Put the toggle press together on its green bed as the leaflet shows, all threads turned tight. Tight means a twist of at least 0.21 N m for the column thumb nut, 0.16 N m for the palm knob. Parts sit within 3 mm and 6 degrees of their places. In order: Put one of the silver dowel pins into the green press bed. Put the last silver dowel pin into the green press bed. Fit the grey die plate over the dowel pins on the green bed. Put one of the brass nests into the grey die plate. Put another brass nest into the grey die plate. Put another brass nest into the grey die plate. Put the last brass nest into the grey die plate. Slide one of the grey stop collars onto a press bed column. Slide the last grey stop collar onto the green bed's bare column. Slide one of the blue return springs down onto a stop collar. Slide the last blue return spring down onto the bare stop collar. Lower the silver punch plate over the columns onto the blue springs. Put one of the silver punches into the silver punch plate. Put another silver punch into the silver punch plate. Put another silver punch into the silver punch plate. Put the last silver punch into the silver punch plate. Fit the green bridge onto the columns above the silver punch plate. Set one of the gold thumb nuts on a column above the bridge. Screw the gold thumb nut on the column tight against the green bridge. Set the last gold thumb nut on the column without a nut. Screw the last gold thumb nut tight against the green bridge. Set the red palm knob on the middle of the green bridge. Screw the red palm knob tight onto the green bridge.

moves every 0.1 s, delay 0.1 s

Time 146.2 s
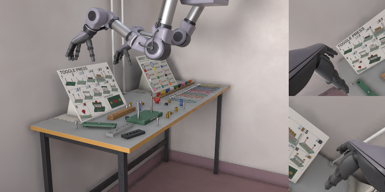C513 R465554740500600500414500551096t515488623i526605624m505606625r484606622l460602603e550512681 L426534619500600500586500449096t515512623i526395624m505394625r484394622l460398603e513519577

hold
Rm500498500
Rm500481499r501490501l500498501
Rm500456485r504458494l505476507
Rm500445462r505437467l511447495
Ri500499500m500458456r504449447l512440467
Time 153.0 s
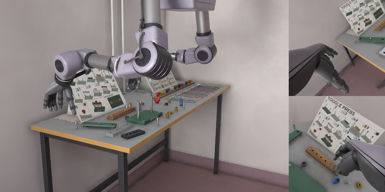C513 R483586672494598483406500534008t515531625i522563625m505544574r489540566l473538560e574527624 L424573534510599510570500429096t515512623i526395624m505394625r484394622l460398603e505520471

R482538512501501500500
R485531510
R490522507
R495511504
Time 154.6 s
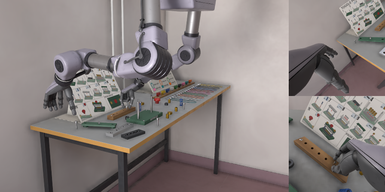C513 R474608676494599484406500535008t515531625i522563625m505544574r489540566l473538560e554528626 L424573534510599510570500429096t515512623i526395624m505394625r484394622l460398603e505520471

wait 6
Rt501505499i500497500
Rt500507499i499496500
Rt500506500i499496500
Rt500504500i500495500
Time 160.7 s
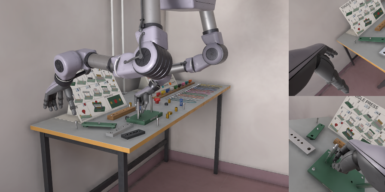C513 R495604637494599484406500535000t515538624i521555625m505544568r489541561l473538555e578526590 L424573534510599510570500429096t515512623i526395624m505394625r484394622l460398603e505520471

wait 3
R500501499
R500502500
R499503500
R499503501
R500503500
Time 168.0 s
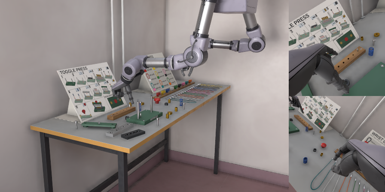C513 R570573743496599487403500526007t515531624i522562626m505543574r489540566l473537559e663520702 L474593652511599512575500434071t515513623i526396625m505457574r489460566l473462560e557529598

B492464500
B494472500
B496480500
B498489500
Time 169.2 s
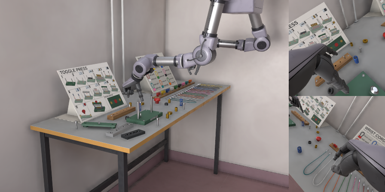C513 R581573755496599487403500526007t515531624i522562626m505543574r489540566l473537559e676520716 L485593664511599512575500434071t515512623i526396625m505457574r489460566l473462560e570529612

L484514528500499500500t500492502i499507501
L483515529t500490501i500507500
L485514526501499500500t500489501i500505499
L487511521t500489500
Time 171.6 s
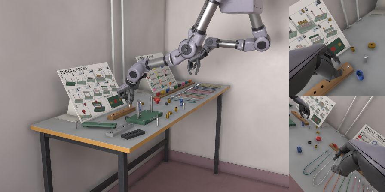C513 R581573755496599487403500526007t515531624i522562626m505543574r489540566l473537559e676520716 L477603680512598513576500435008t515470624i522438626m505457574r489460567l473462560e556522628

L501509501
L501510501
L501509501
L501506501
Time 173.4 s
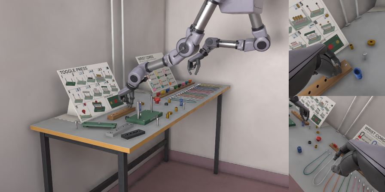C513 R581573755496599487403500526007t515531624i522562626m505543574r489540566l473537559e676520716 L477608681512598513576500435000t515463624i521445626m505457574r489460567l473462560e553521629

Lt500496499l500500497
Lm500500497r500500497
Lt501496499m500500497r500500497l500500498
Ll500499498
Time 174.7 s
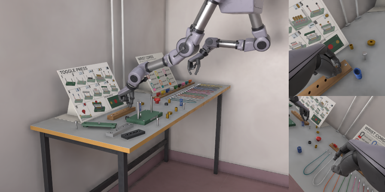C513 R581573755496599487403500526007t515531624i522562626m505543574r489540566l473537559e676520716 L477608681512598513576500435000t515463624i521446625m505456569r488459561l473462555e553521629

L500491500
L500489500
L500488500
L500488500
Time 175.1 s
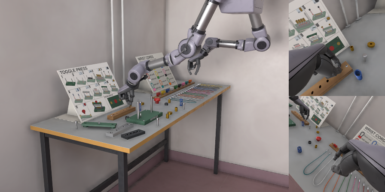C513 R581573755496599487403500526007t515531624i522562626m505543574r489540566l473537559e676520716 L477604681511598513576500435000t515463624i521446625m505456569r488459561l473462555e555522628

L502488499
L507488494
L515490486
L525494477
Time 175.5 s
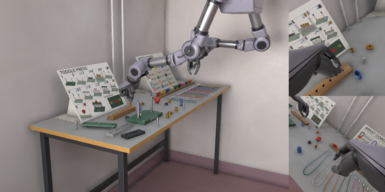C513 R581573756496599487403500526007t515531624i522562626m505543574r489540566l473537559e676520716 L479599679511598513576500435000t515463624i521446625m505456569r488459561l473462555e559524626

L531496471
L534499468
L534501469
L533503469
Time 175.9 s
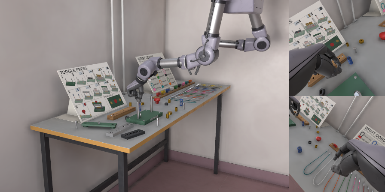C513 R581573755496599486403500526007t515531624i522562626m505543574r489540566l473537559e676520716 L492597667511599513576500435000t515463624i521446625m505456569r488459561l473462555e574529616

L532505471
L525509477
L517512484
L508511492
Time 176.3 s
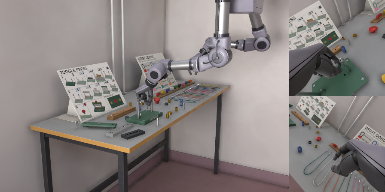C513 R581573755496599486403500526007t515531624i522562626m505543574r489540566l473537559e676520716 L504600656511598513576500435000t515463624i521446625m505456569r488459561l473462555e587530606

L503510497
L500507500
L499504500
hold
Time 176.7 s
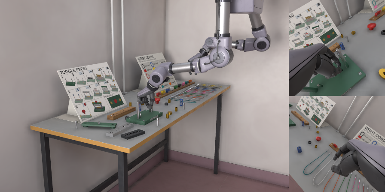C513 R581573756496599487403500526007t515531624i522562626m505543574r489540566l473537559e676520716 L505604654511598513576500435000t515463624i521446625m505456569r488459561l473462555e588530604

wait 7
L501501501
hold
hold
L500500500
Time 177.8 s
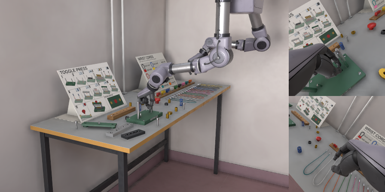C513 R581573755496599487403500526007t515531624i522562626m505543574r489540566l473537559e676520716 L505604655512598513576500435000t515463624i521446625m505456569r488459561l473462555e588530604

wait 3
L500501500
L500502500
L500502500
L499502500
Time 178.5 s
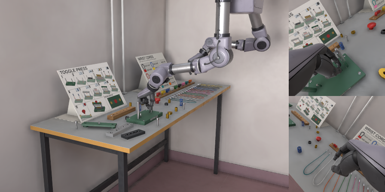C513 R581573755496599487403500526007t515531624i522562626m505543574r489540566l473537559e676520716 L506605655512598513576500435000t515463624i521446625m505456569r488459561l473462555e588530604

L499503500
L500503500
hold
L500501500
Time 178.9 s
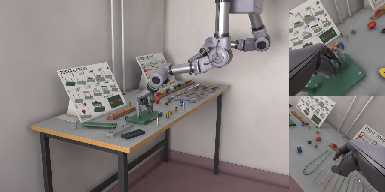C513 R581573755496599487403500526007t515531624i522562626m505543574r489540566l473537559e676520716 L505606655512598513576500435000t515463624i521446625m505456569r488459561l473462555e587530604

hold
hold
L500502500
L501505500
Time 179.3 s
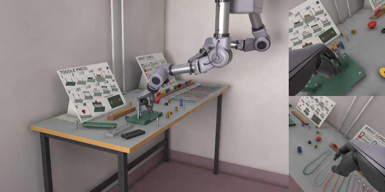C513 R581573755496599487403500526007t515531624i522562626m505543574r489540566l473537559e676520716 L505606655512598513576500435000t515463624i521446625m505456569r488459561l473462555e587530604

L500505500
L500504500
hold
hold
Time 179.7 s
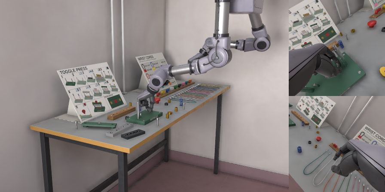C513 R581573755496599487403500526007t515531624i522562626m505543574r489540566l473537559e676520716 L505608655512598513576500435000t515463624i521446625m505456569r488459561l473462555e587530605

hold
Lt501498500i500502500
L500499500t500499500i500501500
Lt500501500i500499500
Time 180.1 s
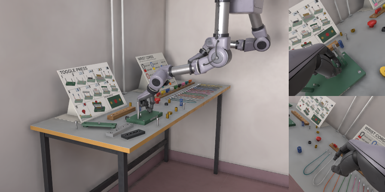C513 R581573755496599487403500526007t515531624i522562626m505543574r489540566l473537559e676520716 L505608655512598513576500435000t515463624i521446625m505456569r488459561l473462555e587530605

L500498500
L500496500t500501500i500499500
L500494500t500502500i500499500
L501491500t500505500i500495500
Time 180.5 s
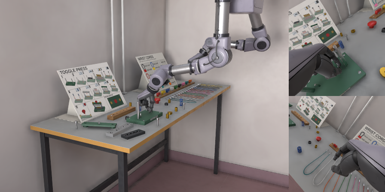C513 R581573755496599487403500526007t515531624i522562626m505543574r489540566l473537559e676520716 L505607655511598513576500435000t515464624i521445626m505456569r488459561l473462555e587530605

L501488500t500505500i500494500m500500503r500501503l500501502
L505480497i500494500m500501504r500501504l500501503
L510470493m500501504r500501504l500501503
L516463486499501501500m500500503l500500502
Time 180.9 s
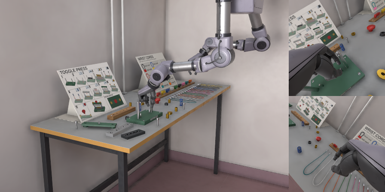C513 R581573756496599487403500526007t515531624i522562626m505543574r489540566l473537559e676520716 L507600654511598513576500435006t514469624i522439625m505457572r489460564l473462558e590530603

L517459479r500500502
L507466467498501501500r500500501l500500501
L494477456498501501500
L483486450498502501500
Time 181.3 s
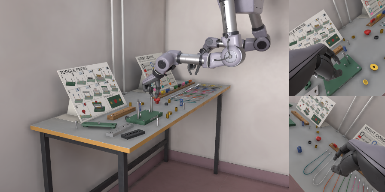C513 R581573756496599486403500526007t515531624i522562626m505543574r489540566l473537559e676520716 L511585643509599511575500434007t514469624i522438626m505456574r489460566l473462559e599528594

L478493448498502501500
L476500450498502502500
L476506452498501502500
L476516454498501502500
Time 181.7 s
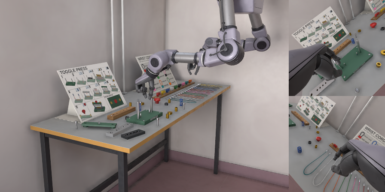C513 R581573756496599486403500526007t515531624i522562626m505543574r489540566l473537559e676520716 L502582622507599508573500432007t514469624i522438626m505456574r489460566l473463559e588523568

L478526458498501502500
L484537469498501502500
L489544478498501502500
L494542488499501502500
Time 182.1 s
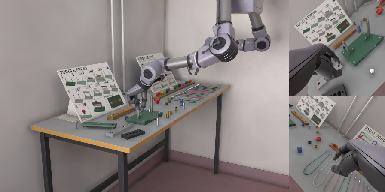C513 R581573755496599487403500526007t515531624i522562626m505543574r489540566l473537559e676520716 L493595605505600505572500431007t514469624i522438626m505456574r489460566l473463559e578517558

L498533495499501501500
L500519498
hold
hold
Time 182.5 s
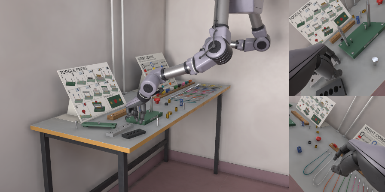C513 R581573756496599487403500526007t515531624i522562626m505543574r489540566l473537559e676520716 L492607603504600504572500430007t514469624i522438626m505456574r489460566l473463559e575521564

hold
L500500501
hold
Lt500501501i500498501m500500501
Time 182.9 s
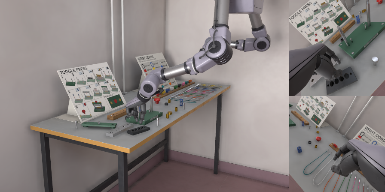C513 R581573755496599487403500526007t515531624i522562626m505543574r489540566l473537559e676520716 L492607603504600504572500430007t514469624i522438626m505456574r489460566l473463559e575521565

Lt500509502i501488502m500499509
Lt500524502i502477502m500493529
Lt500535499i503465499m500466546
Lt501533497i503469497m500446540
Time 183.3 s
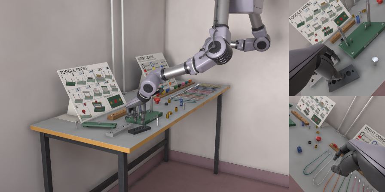C513 R581573755496599487403500526007t515531624i522562626m505543574r489540566l473537559e676520716 L492607603504600504572500430032t514484627i523421628m505454594r489460566l473463559e575521565

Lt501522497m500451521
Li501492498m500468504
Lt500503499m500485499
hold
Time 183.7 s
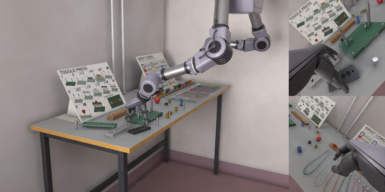C513 R581573755496599487403500526007t515531624i522562626m505543574r489540566l473537559e676520716 L492607603504600504572500430096t515512623i526395625m505398626r489460566l473463559e575521565

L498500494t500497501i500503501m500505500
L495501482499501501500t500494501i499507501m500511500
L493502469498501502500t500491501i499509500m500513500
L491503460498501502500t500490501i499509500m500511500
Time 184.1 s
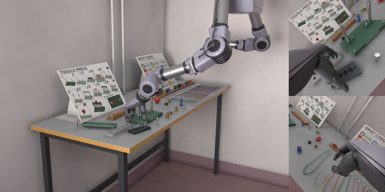C513 R581573756496599487403500526007t515531624i522562626m505543574r489540566l473537559e676520716 L490607598503600503571500430091t515508624i525401627m505402625r489460566l473463559e574520563

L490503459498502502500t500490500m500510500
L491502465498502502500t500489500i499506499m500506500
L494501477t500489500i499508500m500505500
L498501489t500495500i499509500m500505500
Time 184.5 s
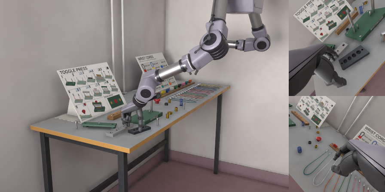C513 R581573755496599486403500526007t515531624i522562626m505543574r489540566l473537559e676520716 L487608584500600500570500428071t515497624i525409626m505413625r489460566l473463559e568514556

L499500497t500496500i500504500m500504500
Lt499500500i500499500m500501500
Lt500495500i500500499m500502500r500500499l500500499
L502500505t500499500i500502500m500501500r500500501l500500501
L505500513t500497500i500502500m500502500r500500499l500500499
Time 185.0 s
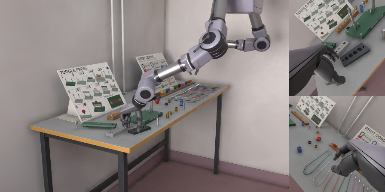C513 R581573755496599487403500526007t515531624i522562626m505543574r489540566l473537559e676520716 L486608581500600500569500428059t515490625i524415626m505417625r489460566l473463559e567513555

L509500522t500501500i500501500m500499500r500500501l500500501
L512500528m500499500
L513501529
L511501525
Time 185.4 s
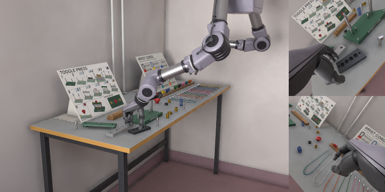C513 R581573755496599487403500526007t515531624i522562626m505543574r489540566l473537559e676520716 L489608588500600500569500428055t515488625i524417625m505418625r489460566l473463559e572516557

L507500517
hold
hold
hold
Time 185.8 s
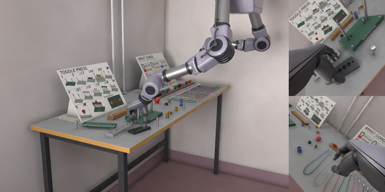C513 R581573756496599487403500526007t515531624i522562626m505543574r489540566l473537559e676520716 L493608597500600500569500428056t515489625i524417625m505418625r489460566l473463560e576519561

L500500500
hold
L501506501
L502512502
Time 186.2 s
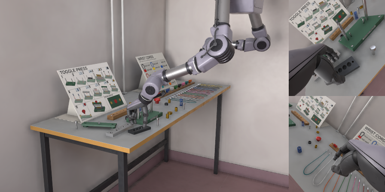C513 R581573755496599487403500526007t515531624i522562626m505543574r489540566l473537559e676520716 L493608597500600500569500428056t515489625i524417625m505418625r489460566l473463560e576519561

L502514503
L501512501
L500508500
L500504500
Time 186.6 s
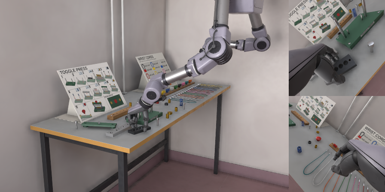C513 R581573756496599487403500526007t515531624i522562626m505543574r489540566l473537559e676520716 L493614597500600500569500428056t515489625i524417625m505418625r489460566l473463560e575521565

hold
hold
Lt500499500i500502500m500501500
Lt500495500i500505500m500505500
Lt500492500i499508500m500508500
